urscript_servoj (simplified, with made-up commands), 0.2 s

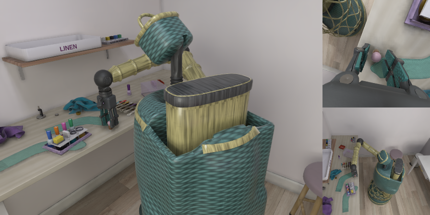R joints 112 14 88 120 111 83 -19, 464 156 40, 0 0 -100, 85 53 0, 45. Torso joints 377. Base. Camera -613 392 597, 81 -40 -42, -46 -89 -4
servoj([1.9627, 0.2519, 1.5386, 2.0908, 1.9381, 1.4468, -0.3256])
rq_move(153)
set_torso([0.377])
set_base([0.000, 0.000, 0.0000])

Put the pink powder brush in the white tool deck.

servoj([1.9565, 0.2500, 1.5285, 2.0955, 1.9260, 1.4378, -0.3212])
rq_move(217)
set_base([0.000, 0.000, -0.0004])
